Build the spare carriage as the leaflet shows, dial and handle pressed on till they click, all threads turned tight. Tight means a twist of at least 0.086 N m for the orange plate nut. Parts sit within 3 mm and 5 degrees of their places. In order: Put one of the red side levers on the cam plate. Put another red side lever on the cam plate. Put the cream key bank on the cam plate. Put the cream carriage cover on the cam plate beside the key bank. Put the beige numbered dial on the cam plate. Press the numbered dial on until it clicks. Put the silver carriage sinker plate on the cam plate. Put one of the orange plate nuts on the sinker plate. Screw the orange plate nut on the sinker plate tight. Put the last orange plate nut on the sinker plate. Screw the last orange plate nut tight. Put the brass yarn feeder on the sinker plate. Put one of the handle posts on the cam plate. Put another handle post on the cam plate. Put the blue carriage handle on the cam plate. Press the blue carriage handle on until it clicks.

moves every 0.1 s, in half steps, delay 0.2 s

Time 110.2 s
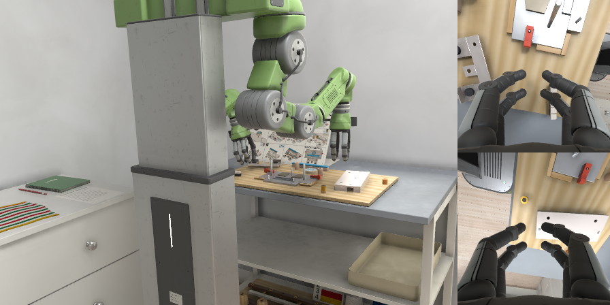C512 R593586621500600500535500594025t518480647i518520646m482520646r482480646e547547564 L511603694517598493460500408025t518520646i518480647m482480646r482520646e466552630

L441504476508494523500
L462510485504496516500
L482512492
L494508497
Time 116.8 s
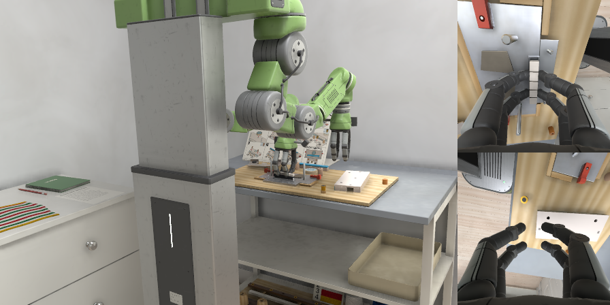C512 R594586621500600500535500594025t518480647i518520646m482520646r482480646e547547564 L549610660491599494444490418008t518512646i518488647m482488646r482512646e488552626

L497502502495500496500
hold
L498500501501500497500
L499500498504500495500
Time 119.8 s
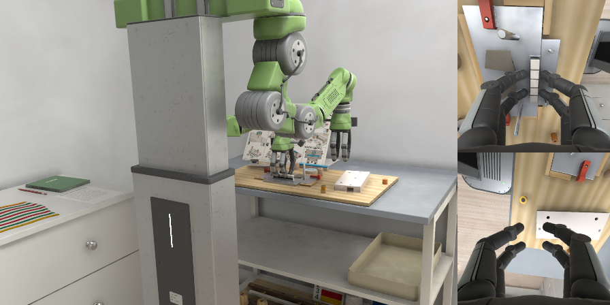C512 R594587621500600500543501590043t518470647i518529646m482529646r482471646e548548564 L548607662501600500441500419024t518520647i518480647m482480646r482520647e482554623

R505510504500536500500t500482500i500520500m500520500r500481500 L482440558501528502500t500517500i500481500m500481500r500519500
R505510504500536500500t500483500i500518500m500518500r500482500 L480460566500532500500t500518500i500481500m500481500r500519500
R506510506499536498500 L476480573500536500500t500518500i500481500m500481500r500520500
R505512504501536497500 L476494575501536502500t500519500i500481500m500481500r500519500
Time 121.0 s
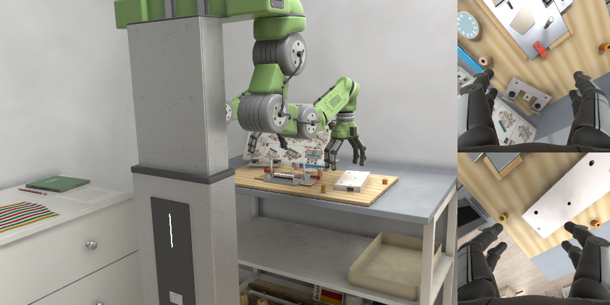C512 R599595625500600500595500531101t518442647i518558647m482558647r482442647e550547567 L535594708499600499402499481126t518574647i518426646m482426646r482574647e488546649

R506512503500536500500 L476510575502536499500
R505510504499536498500 L478510572502534499500
R505510504502536499500 L480510566502532499500
R505510504502536499500 L483506548503524501500
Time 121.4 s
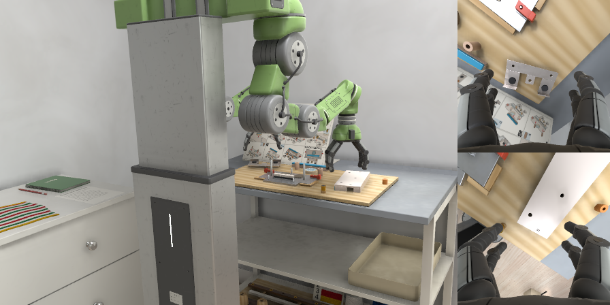C512 R600598626500600500600500507101t518442647i518558647m482558647r482442647e551547568 L531596722500600499400500505126t518574647i518426646m482426646r482574647e489544660

R506510503500536500500 L489504529503516501500
R506510503500536500500 L495502512
R506512503500536500500 L498498501502502499500
R504516503502532499500
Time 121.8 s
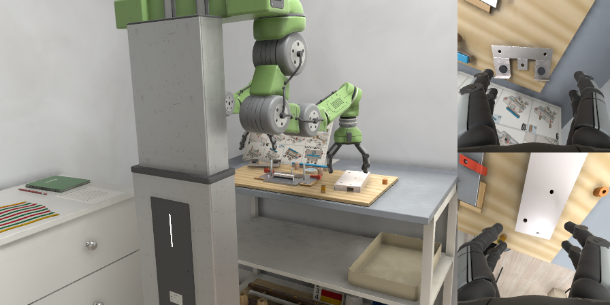C512 R601600627500600500598500480101t518442647i518558647m482558647r482442647e552546569 L528598732499600499402499522126t518574647i518426646m482426647r482574647e489541666

R503518501502524499500
R502518499500514500500
R500514500500508500500
R500508500
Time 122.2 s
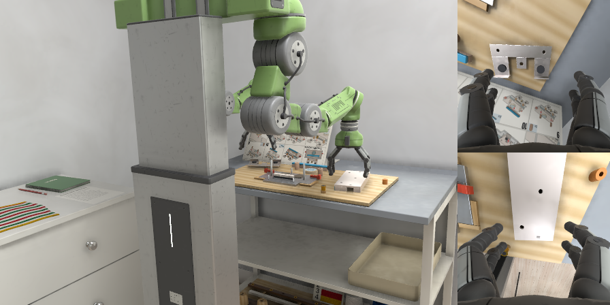C512 R603604628500600500591500459101t518442647i518558647m482558647r482442647e553547569 L528598732500600500402500522126t518574647i518426646m482426647r482574647e489541665

L499498498
hold
hold
R499508498
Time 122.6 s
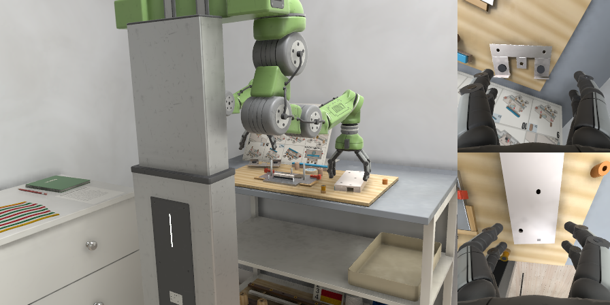C512 R603606628500600500591500457101t518442647i518558647m482558647r482442647e553547569 L528598732500600500402500522126t518574647i518426646m482426647r482574647e489541665

R499520498
R499532498
R499534498
R499528498
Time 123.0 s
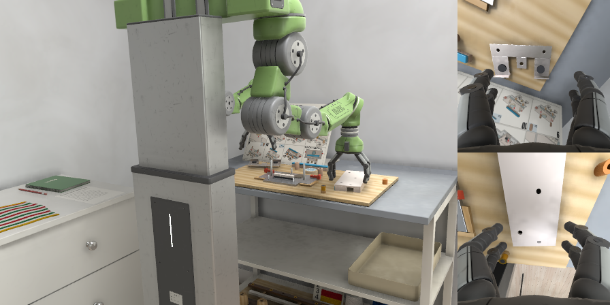C512 R603611628500600500591500458101t518442647i518558647m482558647r482442647e553549569 L528598732500600500402500522126t518574647i518426646m482426647r482574647e489541665

R499518498
hold
hold
hold
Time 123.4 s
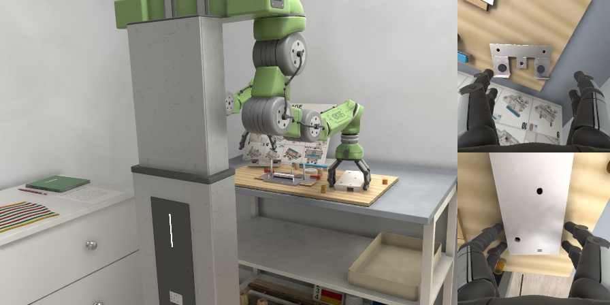C512 R603614628500600500591500458101t518442647i518558647m482558647r482442647e553551569 L528598732500600500402500522126t518574647i518426646m482426647r482574647e489541665

Rt500505500i500495500m500495500r500505500
R499500498
Rr500505500
Rt500502500i500495500m500495500r500505500
Ri500495500m500495500r500505500
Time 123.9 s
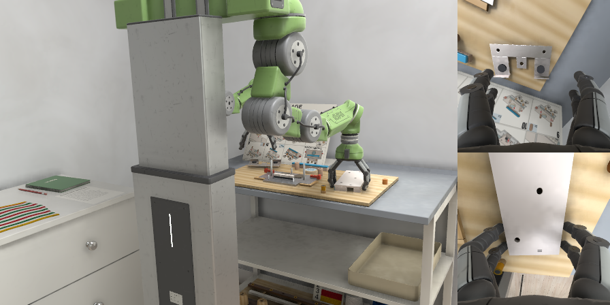C512 R603614628500600500591500458091t518446647i518554647m482554647r482447647e552551569 L528598732500600500402500522126t518574647i518426646m482426647r482574647e489541665

Rt500502500i500495500m500495500r500505500
Rt500503500i500501500m500501500r500501500
Rt500504500i500501500m500501500
Rt500505500i500490500m500490500r500510500
Rt500520499i500465496m500465496r500533497
Rt500534495i500446487m500446487r500551488
Rt500540492i500443483m500443483r500558483
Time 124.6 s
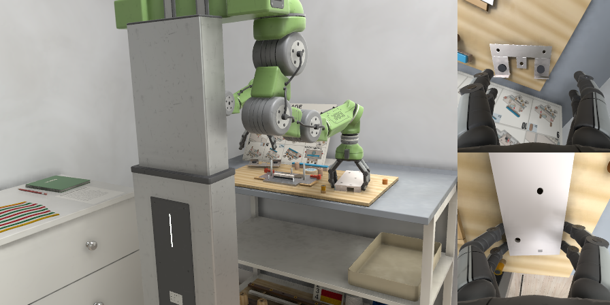C512 R603614628500600500591500458085t518449647i518550646m482550646r482449646e552551569 L528598732500600500402500522126t518574647i518426646m482426647r482574647e489541665

hold
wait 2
R499492498
R499484498
R499472498
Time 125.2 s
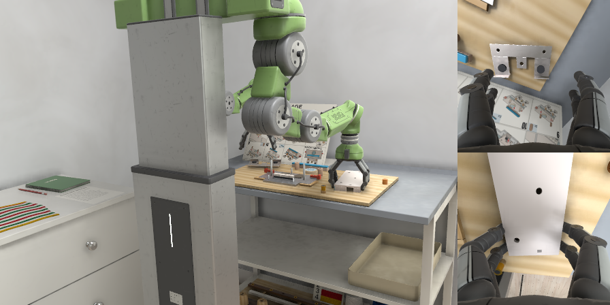C512 R603614628500600500591500458083t518450647i518549647m482549647r482450646e552551569 L528598732500600500402500522126t518574647i518426646m482426647r482574647e489541665

R497462499500498500500
R493456504500494500500
R488454511500486500500
R480452518500476500500
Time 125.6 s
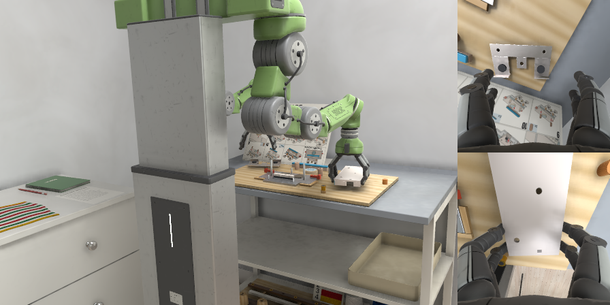C512 R602606629500600500592500461083t518450647i518549647m482549647r482450646e552548569 L528598732500600500402500522126t518574647i518426646m482426647r482574647e489541665

R474452523500470500500
R472454527500466500500
R470454528500464500500
R470460528500462500500
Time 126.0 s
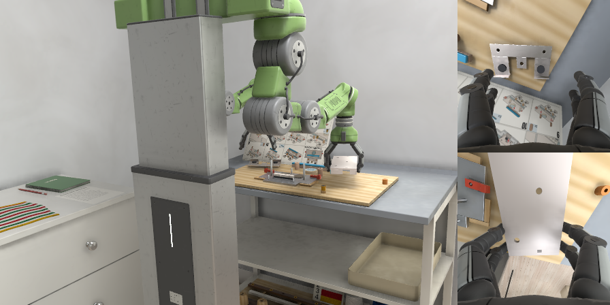C512 R597596635500600499599500483083t518450647i518549647m482549647r482450646e552544572 L528598732500600500402500522126t518574647i518426646m482426647r482574647e489541665

R470468528503462501500
R470480528503464501500
R471490530500464500500
R470496528500464500500
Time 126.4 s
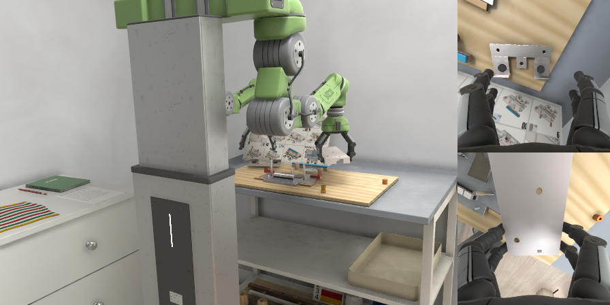C512 R591591640500600500600500507083t518450647i518549647m482549647r482450646e551541575 L528598732500600500402500522126t518574647i518426646m482426647r482574647e489541665

R470498528501464502500
R470498528501464502500
R470498528503464501500
R470498528503464501500
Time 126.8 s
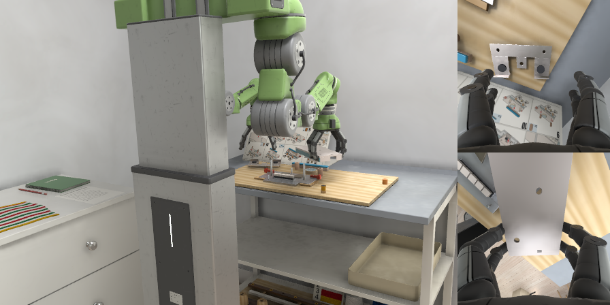C512 R585591647500600499594500534083t518450647i518549647m482549647r482450646e551541579 L528598732500600500402500522126t518574647i518426646m482426647r482574647e489541665

R471498525500462500500
R472498527502464499500
R470498528503464501500
R470496528501464502500
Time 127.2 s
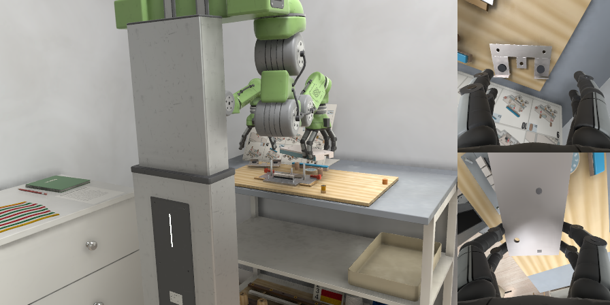C512 R579591653501600499581500559083t518450647i518549647m482549647r482450646e550542583 L528598732500600500402500522126t518574647i518426646m482426647r482574647e489541665

R472498527501464502500
R474504523503468501500
R480508518503474501500
R487510510500484500500
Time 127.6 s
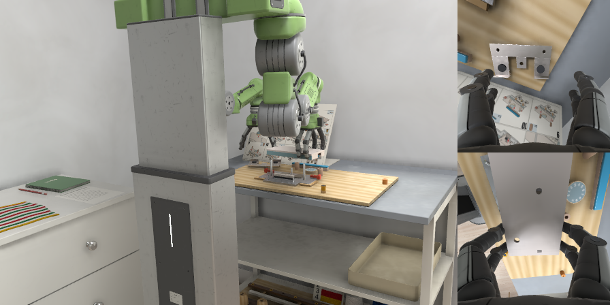C512 R572591660500600500561500579083t518450647i518549647m482549647r482450646e549542587 L528598732500600500402500522126t518574647i518426646m482426647r482574647e489541665

R493512504500492500500
hold
hold
hold
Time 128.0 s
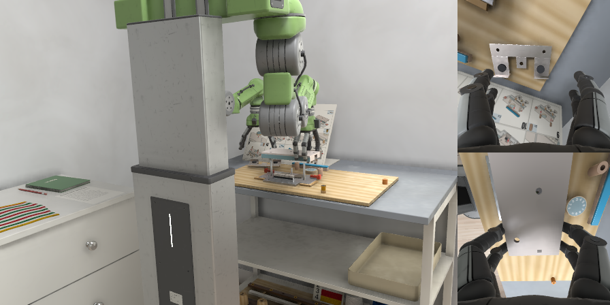C512 R571594662500600500556500583083t518450647i518549647m482549647r482450646e548543589 L528598732500600500402500522126t518574647i518426646m482426647r482574647e489541665

hold
hold
R501498497
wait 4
R499502498501500502500
R499506498
R501508497501500502500
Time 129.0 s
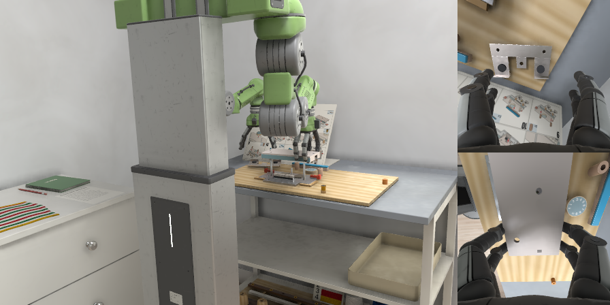C512 R571594662500600500556500583083t518450647i518549647m482549647r482450646e548543589 L528598732500600500402500522126t518574647i518426646m482426647r482574647e489541665

R501508497
R501510497
R499510498
R499510498
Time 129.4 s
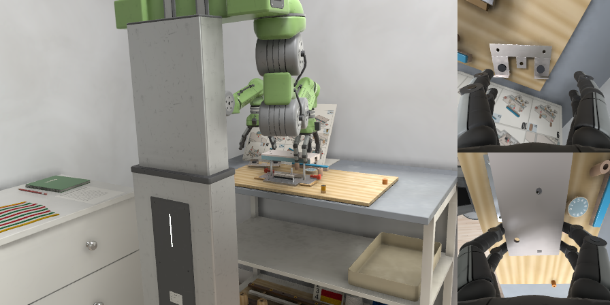C512 R571596662499600500556500583083t518450647i518549647m482549647r482450646e548545589 L528598732500600500402500522126t518574647i518426646m482426647r482574647e489541665

R499508498
R500508496
R500510496
R499510498
